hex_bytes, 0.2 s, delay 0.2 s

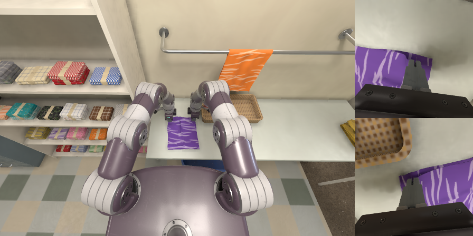R 110 834 522, 0 100 -1, 0 -1 -100, 2. L -52 832 513, 0 100 0, 0 0 100, 2. Base. Head 0 57. Camera 877, 0 84 54, 100 0 0

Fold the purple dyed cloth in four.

8017E7822800800800F3E803821826800800800F3C800800800800800
